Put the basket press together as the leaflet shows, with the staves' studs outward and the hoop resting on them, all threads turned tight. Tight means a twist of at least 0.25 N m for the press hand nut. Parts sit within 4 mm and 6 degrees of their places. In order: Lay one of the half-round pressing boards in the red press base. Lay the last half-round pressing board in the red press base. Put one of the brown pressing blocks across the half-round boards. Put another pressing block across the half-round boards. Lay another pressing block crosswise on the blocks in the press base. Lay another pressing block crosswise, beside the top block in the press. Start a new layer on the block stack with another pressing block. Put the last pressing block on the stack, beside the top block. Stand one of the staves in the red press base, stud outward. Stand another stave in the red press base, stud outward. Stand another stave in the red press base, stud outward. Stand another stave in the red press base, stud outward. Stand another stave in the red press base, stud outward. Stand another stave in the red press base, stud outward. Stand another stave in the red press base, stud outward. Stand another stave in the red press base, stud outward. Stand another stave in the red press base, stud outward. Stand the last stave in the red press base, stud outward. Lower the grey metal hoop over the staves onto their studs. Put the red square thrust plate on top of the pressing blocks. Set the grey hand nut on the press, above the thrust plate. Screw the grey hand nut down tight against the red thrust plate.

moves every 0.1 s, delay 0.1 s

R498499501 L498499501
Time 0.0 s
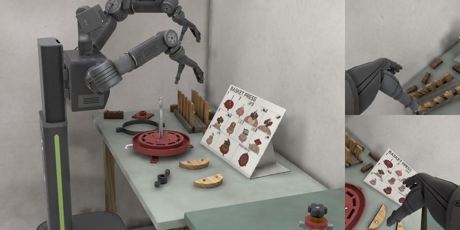C517 R519625754500600500594500534081t513490603i518589604m503590605r489590602l476588586e444607700 L523605875500600500406500466081t513510603i518411604m503410605r489410602l476412586e432571900

R498499502501500500500
R498500505505501501500
R497501512512503504500e502505499
R495502521522505507500e502508498
R494501531532507512500e503512497
R493496540542509517500
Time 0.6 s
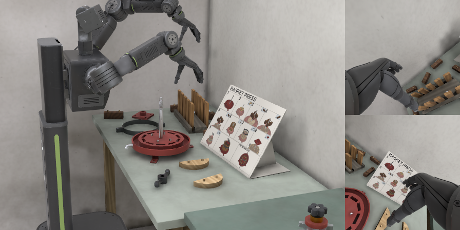C517 R519626757496599511595500531081t513490603i518589604m503590605r489590602l476588586e444608700 L522605875500600500406500466081t513510603i518411604m503410605r489410602l476412586e432571900

R492489546551512524500
R493478550559515531500
R495466549566516540500e512526498
R500453545571516549500e515527499
R508442536574515558500e519528501
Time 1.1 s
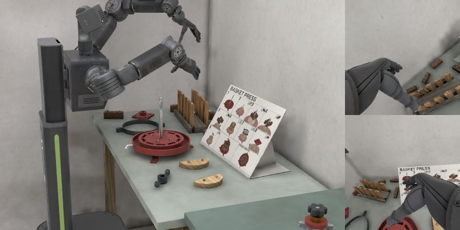C517 R515619778474561575597517519081t513490603i518589604m503590605r489590602l476588586e447616698 L522605875500600500406500466081t513510603i518411604m503410605r489410602l476412586e432571900

R518436524574512567500e521524503
R529436511574509573500e522520504 L499500501
R540442500572505579500e523516507
R550454491570501583500
R558471488567497586500
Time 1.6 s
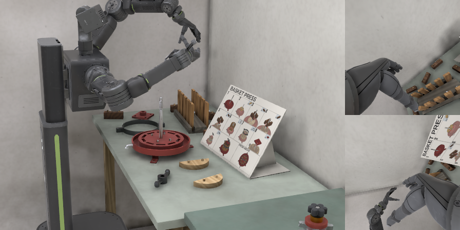C517 R524591788490444582559563550081t513490603i518589604m503590605r489590602l476588586e455626700 L523605875500600500406500466081t513510603i518411604m503410605r489410602l476412586e432571900

R562492489563495588500e526509512
R563513494559493589500e524501512 Le501500500
R558532501555492590500e522494512 Le501501500
R551548507552493592500e520489513
R542562512548494593500e519486513
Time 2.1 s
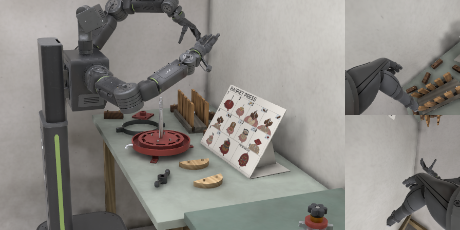C517 R548585782567431527494531595081t513490603i518589604m503590605r489590602l476588586e465628704 L523605875500600500406500466081t513510603i518411604m503410605r489410602l476412586e432571900

R527568513542497587500e515485511
R513568513537499582500e513485510
R501563512533501577500e511485509
R491554512528502571500e509486508
R484544510525504564500e507486507
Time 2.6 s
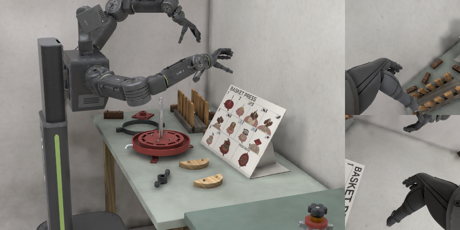C517 R564617786588543519505451587081t513490603i518589604m503590605r489590602l476588586e471623708 L523605875500600500406500466081t513510603i518411604m503410605r489410602l476412586e432571900

R481534509521504557500e505486506
R479525508518505549500e505487506
R480517506514504541500e504489505
R483511505511504532500e503491504
R487506503508503523500e502493503
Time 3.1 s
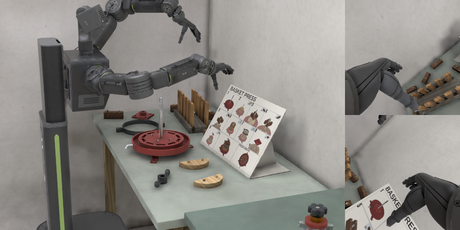C517 R555634790534587536552450569081t513490603i518589604m503590605r489590602l476588586e473618710 L523605875500600500406500466081t513510603i518411604m503410605r489410602l476412586e432571900

R491503503505502515500e501495502
R494501502e502498502
R497499501501500503500e501499501
Re501499501
R498499500
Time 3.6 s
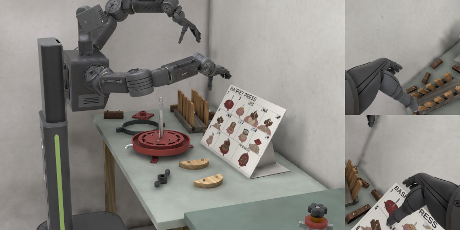C517 R551636791515589542564459564081t513490603i518589604m503590605r489590602l476588586e473616711 L523605875500600500406500466081t513510603i518411604m503410605r489410602l476412586e432571900

hold
hold
hold
R499499501i501500500r500495501l500499500
Rm501500500r500472499l501485506
Ri502500500r501448478l504459500
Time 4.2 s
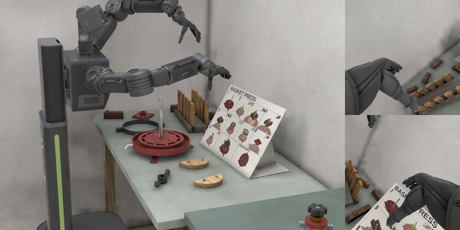C517 R551636791515589542564459564081t513490603i518589604m503590605r490589602l476587586e473616711 L523605875500600500406500466081t513510603i518411604m503410605r489410602l476412586e432571900

Rm502500500r502455460l506448478
Rr501477459l504465462
Rr500495477l502488468
Rr501499491l500501485
Rr500500496l500500495
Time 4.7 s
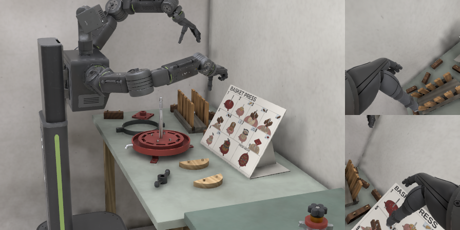C517 R551636791515589542564459564081t513489603i520589604m505590605r491534559l482532556e473616711 L523605875500600500406500466081t513510603i518411604m503410605r489410602l476412586e432571900

R498497501l500500497 L498498500
R498491501r500500499e501492501 L498492500e501493499
R498482501e501483501 L498483500e501484499
R499473500e501475501 L498473501e502476499
R498467500e501471501 L498467501e502473499
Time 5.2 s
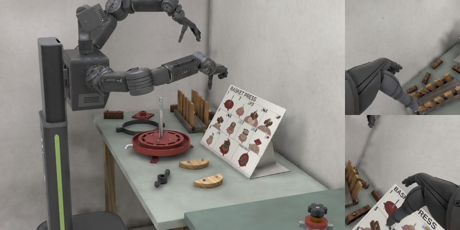C517 R551633791515589542564459564081t513489603i520589604m506590605r492534556l482533550e473614711 L523603875500600500406500466081t513510603i518411604m503410605r489410602l476412586e432569899

R498466500e501470501 L498466501e502473499
R498469501e501471501 L499470501e502473499
R499471501e501472501 L499472501e502473499
R499475501e501473501 L499476501e501473500
R499482501e501477500 L498482501e501477501
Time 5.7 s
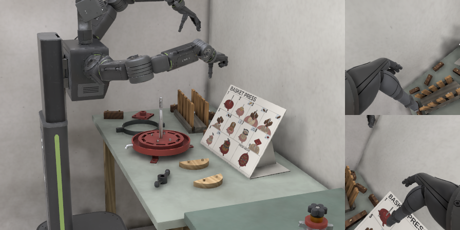C517 R551622791515589542564459564081t513489603i520589604m506590605r492534556l482533550e473602711 L523591875500600500406500466081t513510603i518411604m503410605r489410602l476412586e432558899

hold
hold
hold
hold
hold
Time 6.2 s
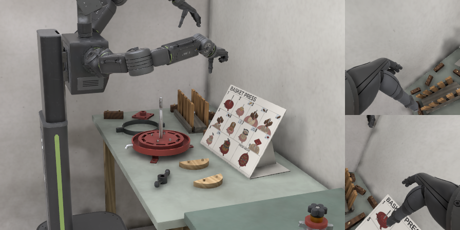C517 R551617791515589542564459564081t513489603i520589604m506590605r492534556l482533550e473597711 L522586875500600500406500466081t513510603i518411604m503410605r489410602l476412586e432552900

hold
B499498500
B495492500
B488484500
B482475500
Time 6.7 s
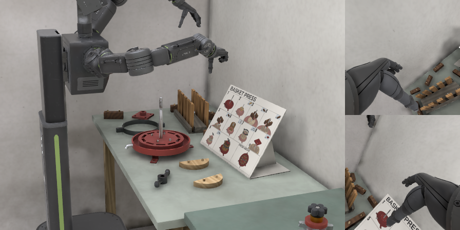C517 R551617790515590542564459565081t513489603i520589604m506590605r492534556l482533550e473597710 L522586874499600500406499466081t513510603i518411604m503410605r489410602l476412586e431552898

B477466500
B472459499
L500499497 B467453499
B464448499
B462445500
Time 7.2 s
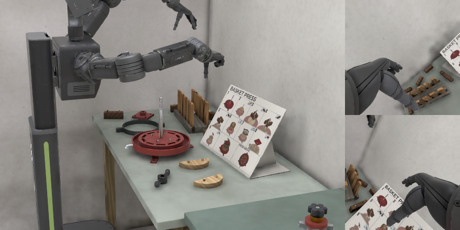C517 R544616765515589542564459564081t513489603i520589604m506590605r492534556l482533550e466597688 L516586849500600500406500466081t513510603i518411604m503410605r489410602l476412586e425552877

B461443500
B460442499
B460443499
B462445499
B465449500
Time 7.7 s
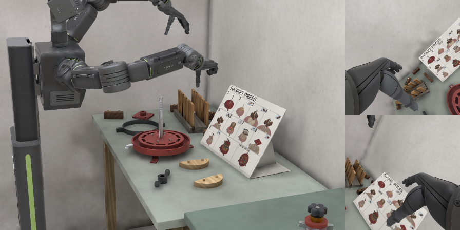C517 R535617729515589542565458564081t513489603i520589604m506590605r492534556l482533550e457597653 L506586813500600500406500466081t513510603i518411604m503410605r489410602l476412586e417552842

B468454500
B472460500
B478467500
B483476500
B489484499
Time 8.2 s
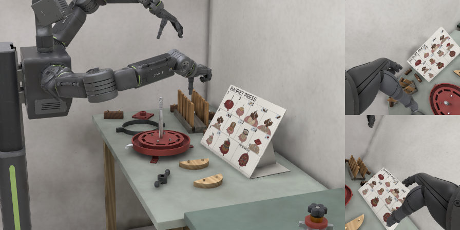C517 R528616704515589542564458564081t513489603i520589604m506590605r492534556l482533550e450596627 L500586788500600500406500466081t513510603i518411604m503410605r489410602l476412586e409552815

hold
hold
hold
hold
hold
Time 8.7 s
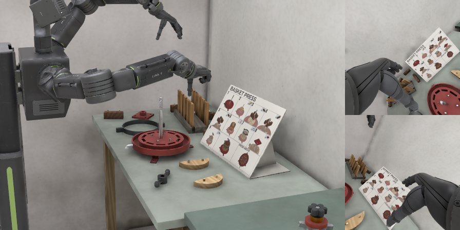C517 R528617702515589542565459564081t513489603i520589604m506590605r492534556l482533550e449596622 L499586786500600500406499467081t513510603i518411604m503410605r489410602l476412586e408552810

hold
hold
hold
hold
R499503500500502500500t500505501i500492501m500495500
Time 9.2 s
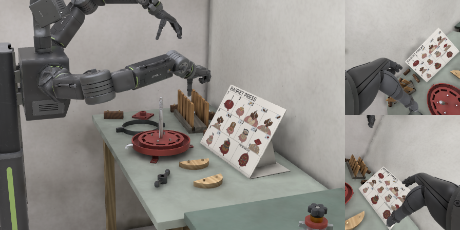C517 R527616701515589542565459564081t513489603i520589604m506590605r492534556l482533550e449597621 L499586785500600500406500467081t513510603i518411604m503410605r489410602l476412586e408552810

R500508498499504500500t500510501m500489500 L498499500
R502516496499508501500t500508501i500494500m500495500
R504522495498511502500t500505500i500497500m500495500e499506498
R506528495498515503500t500505501i500497501m500497500e501509499
R507533495497519504500t500516501i500491501m500491500r500500498l500500498e503510500
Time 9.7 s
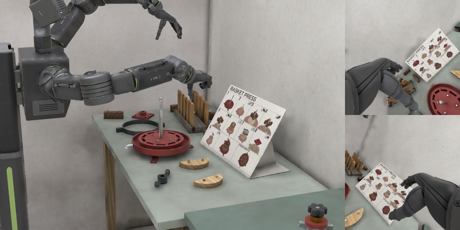C517 R529622700518590539571461558068t513499605i520580605m505581605r492534556l482533550e448598621 L499586785500600500406500467081t513510603i518411604m503410605r489410602l476412586e408552810

R506535495497521504500t500503500i500499500m500499500r500500499l501500500
R505535495496522505500t500509500i500496500m500496500r500500499l501500499
R505533495497523505500t500492499i500504499m500503500r500500501l500500501
R505531496497523505500t500492499
R505531496498524504500
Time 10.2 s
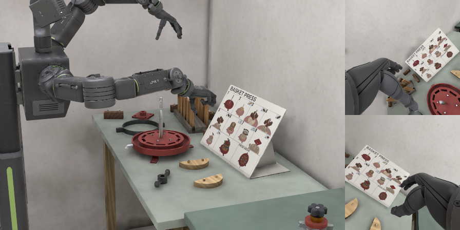C517 R532635697521593530586468539055t513508605i520575606m505576605r492534554l482533549e449600621 L499586785500600500406500467081t513510603i518411604m503410605r489410602l476412586e408552810

R504530497498523504500
R503529497499523505500
R503529498499523505500
R503528498500524505500
R503528498500524505500
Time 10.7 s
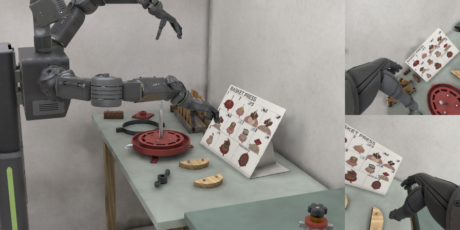C517 R534650695522595520597476506066t513500604i520578605m505579605r492534555l482533550e454601625 L499586785500600500406500467081t513510603i518411604m503410605r489410602l476412586e408552810

R502528498501523505500
R502529498501523505500
R501530499501523505500
R501531499501523505500
R501531499501523505500e520504525
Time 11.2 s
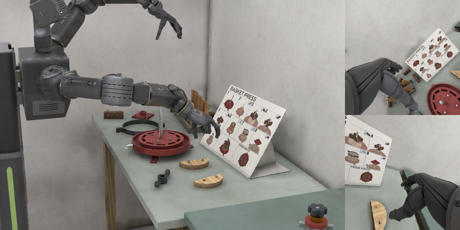C517 R535662694521597514595483473066t513500604i520578605m505579605r492534555l482533550e462603632 L499586785500600500406500467081t513510603i518411604m503410605r489410602l476412586e408552810

R501531499502523505500e519505525
R501532500502523505500e519506527
R500533500503523505500
R500535500503523505500
R500536500504522504500e515513526
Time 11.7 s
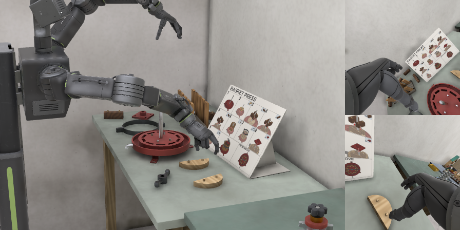C517 R536676693518598511582492443066t513500604i520578605m505579605r492534555l482533550e469605642 L499586785500600500406500467081t513510603i518411604m503410605r489410602l476412586e408552810

R500536500503521504500e514514526
R499535500503519503500e512515525
R499531500503516502500e509517520
R499527500502512502500e507515517
R499521500501508501500
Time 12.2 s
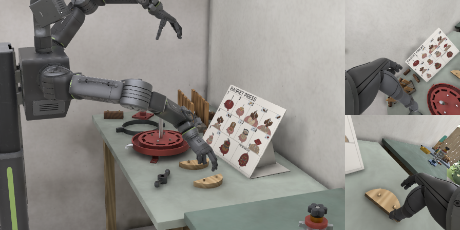C517 R537691693516598511563499422066t513500604i520578605m505579605r492534555l482533550e474612652 L499586785500600500406500467081t513510603i518411604m503410605r489410602l476412586e408552810

R499515500
R498509500
hold
hold
hold
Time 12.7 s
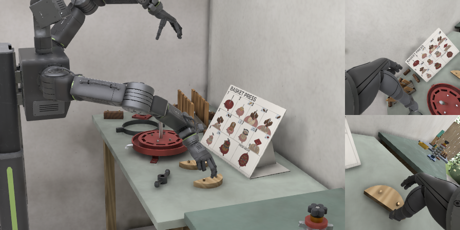C517 R536696693515598511559499419066t513500604i520578605m505579605r492534555l482533550e476615655 L499586785500600500406500467081t513510603i518411604m503410605r489410602l476412586e408552810

hold
hold
hold
R498498501
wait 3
R500503499501500500500
R501508499
R503513498
R503515498
R502517499
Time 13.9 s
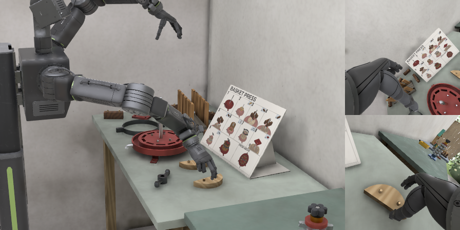C517 R537699693515598511559500419066t513500604i520578605m505579605r492534555l482533550e476616656 L499586785500600500406500467081t513510603i518411604m503410605r489410602l476412586e408552810

R500518500
R499516501
R499513500
R499507500
hold
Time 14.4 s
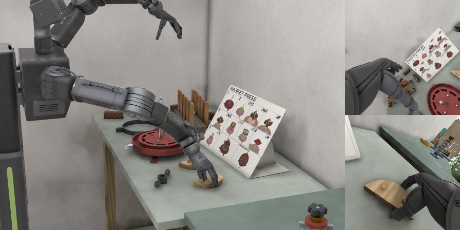C517 R538706692515598511559500419066t513500604i520578605m505579605r492534555l482533550e476621658 L499586785500600500406500467081t513510603i518411604m503410605r489410602l476412586e408552810

hold
hold
Rt500504500i500496500m500497500
Rt500506500i500494500m500495500
Rt500506500i500494500m500495500
Rt500506500i500494500m500495500
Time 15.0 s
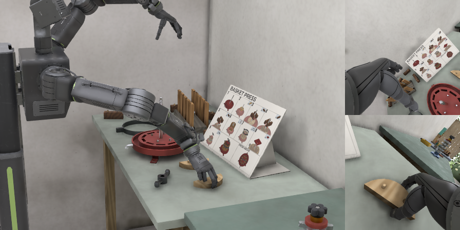C517 R538707692515598511559500419058t513504604i520574605m505575605r492534555l482533550e476621658 L499586785500600500406500467081t513510603i518411604m503410605r489410602l476412586e408552810

Rt500505500i500494500m500495500
Rt500501500i500499500m500495500
Rm500495500
Rm500495500
Rm500495500
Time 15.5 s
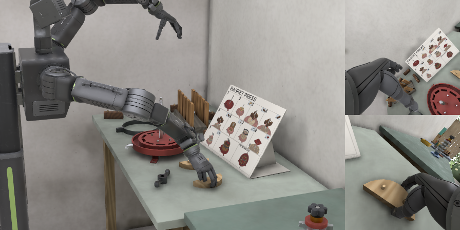C517 R538707692515598511559500419051t513506604i520571605m505568605r492534555l482533550e476621658 L499586785500600500406500467081t513510603i518411604m503410605r489410602l476412586e408552810

Rt500506500i500497500m500498499
Rt500516499i500493500m500495498r500500498l501500498
Rt501524497i499489499m500491497
R499498500t501524496i499488499m500489497r500500497l501500498
R499493500500499500500t502524496i499487499m499488497l501500498
R499486501500498500500r500500498e500490498
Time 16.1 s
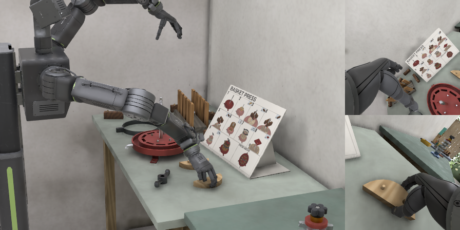C517 R538707692515598511559500419047t512509604i520570605m506567605r492534553l482533548e476621658 L499586785500600500406500467081t513510603i518411604m503410605r489410602l476412586e408552810

R499474503500495500500r500500498l500500498
R499463505500491499500r500500498l500500498
R500451511500485499500
R501444518500480500500r500500498l500500498e495471485 Le502502500
R501443525500477500500e496472490
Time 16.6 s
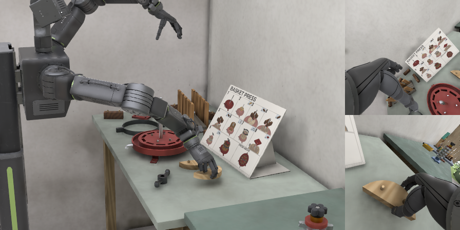C517 R538696694514598513566500425047t512509604i520570605m505566605r492533550l482533545e475615654 L499586785500600500406500467081t513510603i518411604m503410605r489410602l476412586e408552810

R500446531500476500500e497473495
R500451535500476500500
R499455537500476500500r500501499l500501499
R498460538500476500500
R497464539500476500500
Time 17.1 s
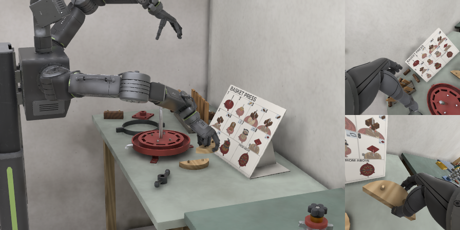C517 R538675706509598517587500451047t512509604i520570605m505566605r492534548l482533544e474604651 L499586785500600500406500467081t513510603i518411604m503410605r489410602l476412586e408552810

R497467540500476500500
R496470540500475500500r500501499l500501499e503487512
R495471541500475500500e503487513
R494473540500476500500e503488514
R493475540500476500500e504490516
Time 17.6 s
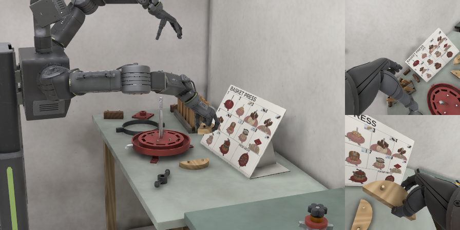C517 R537662722503598518599500484047t512509604i520570605m505566605r492535547l482535543e474599655 L499586785500600500406500467081t513510603i518411604m503410605r489410602l476412586e408552810

R492477540500476500500
R491478541501475500500
R490479540501476499500
R489481540501476499500
R488482540500476500500
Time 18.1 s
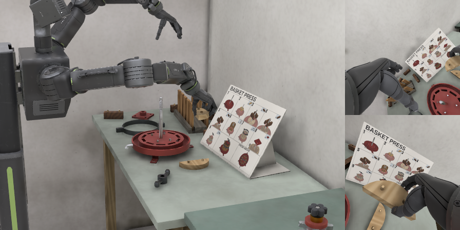C517 R534652739496598518598500519047t512509604i520570605m505566605r492535547l482535542e476595661 L499586785500600500406500467081t513510603i518411604m503410605r489410602l476412586e408552810

R487483540500475500500e505498523
R487485538500477500500
R490489527501483500500
R494494515
hold
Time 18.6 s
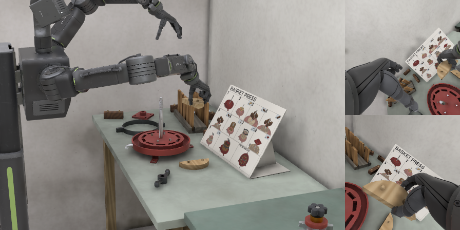C517 R529646754490598516587500550047t512509604i520570605m505566605r492535547l482535542e477595669 L499586785500600500406500467081t513510603i518411604m503410605r489410602l476412586e408552810

hold
Rt503524496m501489498r499501500
hold
R496497507500496500500
R491494519500489500500
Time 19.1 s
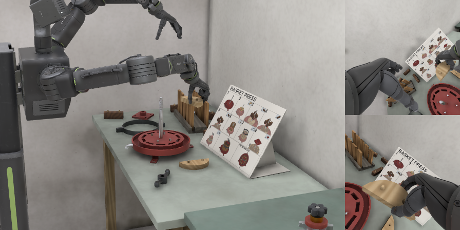C517 R529646756490598516585500552047t513509605i520570605m506566605r491536547l482535542e478595670 L499586785500600500406500467081t513510603i518411604m503410605r489410602l476412586e408552810

R486491531500482499500
R483490538500477499500
R480492540500476500500
R479493540500476500500e503508533
R477495540500476500500e502508535
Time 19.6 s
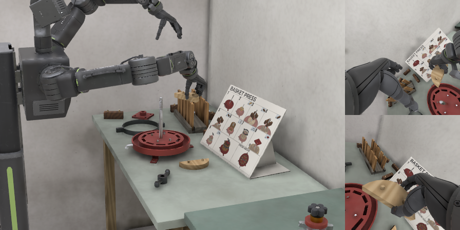C517 R524643767487598513571500571047t513509605i520570605m506566605r491536547l482535542e479597677 L499586785500600500406500467081t513510603i518411604m503410605r489410602l476412586e408552810

R475497539500476500500e501510536
R473501539500475500500e500514537
R471505538500475500500e498514537
R470510536500476500500
R468516534500476500500
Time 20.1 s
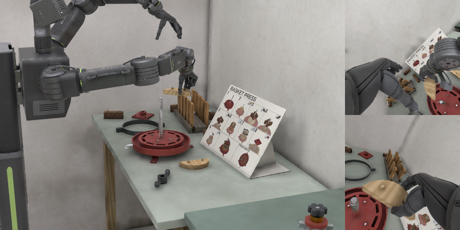C517 R514643783483598507542501591047t513509605i520570605m506566605r491536547l482535542e479601692 L499586785500600500406500467081t513510603i518411604m503410605r489410602l476412586e408552810

R467522530501476500500
R467530525501476500500
R469537519501476500500
R471544512500476500500
R475550505500476500500
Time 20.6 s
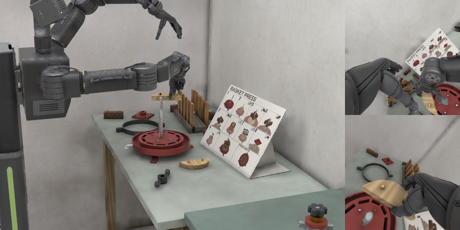C517 R501653795482598501509501600047t513509605i520570605m506566605r491536547l482535542e477610704 L499586786500600500406500467081t513510603i518411604m503410605r489410602l476412586e408552810

R479556499500476500500e491534518
R484558493500477500500
R488557490500479500500
R492549489500483500500
R494537491500488500500
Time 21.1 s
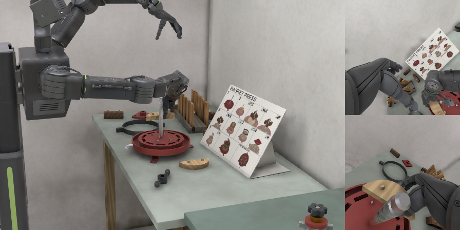C517 R493675795482598495475501597047t513509605i520570605m506566605r491536547l482535542e474624711 L499586786500600500406500467081t513510603i518411604m503410605r489410602l476412586e408552810

R496525493500493500500
R498515496
R499509497
hold
R499501499500500499500
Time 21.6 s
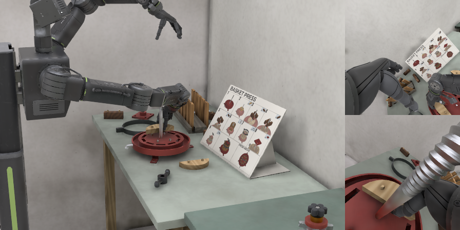C517 R492687793482598493465500594047t513509605i520570605m506566605r491536547l482535542e471630714 L499586786500600500406500467081t513510603i518411604m503410605r489410602l476412586e408552810

hold
hold
hold
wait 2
R499498498
hold
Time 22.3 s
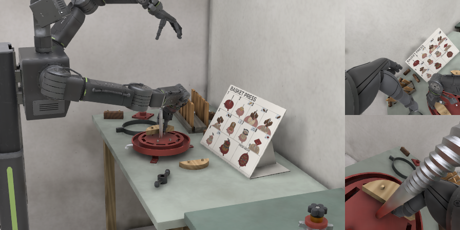C517 R492687793483598493465501594047t513509605i520570605m506566605r491536547l482535542e471631714 L499586786500600500406500467081t513510603i518411604m503410605r489410602l476412586e408552810

hold
hold
R499499498
R499500497499500501500
R499501496499501503500
R499502495
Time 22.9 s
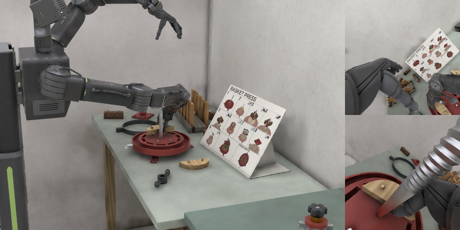C517 R492687792483598492465501594047t513509605i520570605m506566605r491536547l482535542e471631713 L499586786500600500406500467081t513510603i518411604m503410605r489410602l476412586e408552810

R500502495499502503500
R499503496
R499504497500501502500
R499505499500500501500
R499505499
